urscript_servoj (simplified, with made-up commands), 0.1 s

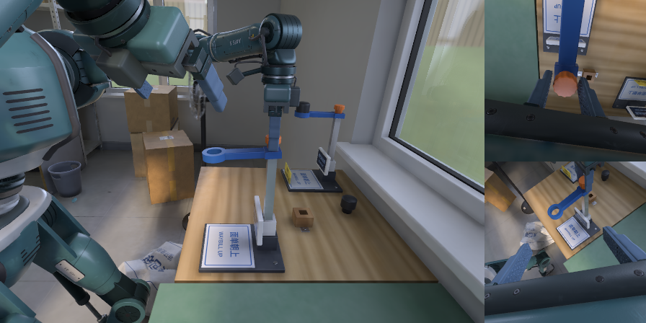R joints 70 55 -30 127 -76 83 7, 379 -132 410, 30 68 -67, 90 -43 -3, 110. L joints 99 12 -85 67 -86 99 -133, 542 41 287, 3 0 -100, 14 99 0, 40. Torso joints 381. Base. Camera 446 -510 478, 5 92 -40, 100 -4 4
right: servoj([1.2189, 0.9667, -0.5258, 2.2081, -1.3249, 1.4541, 0.1179])
right: rq_move(0)
left: servoj([1.7223, 0.2111, -1.4844, 1.1687, -1.4994, 1.7195, -2.3127])
left: rq_move(162)
set_torso([0.381])
set_base([0.000, 0.000, 0.0000])

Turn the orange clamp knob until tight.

right: servoj([1.2179, 0.9671, -0.5258, 2.2086, -1.3251, 1.4536, 0.1176])
left: servoj([1.7297, 0.2179, -1.4974, 1.1788, -1.4891, 1.7039, -1.8294])
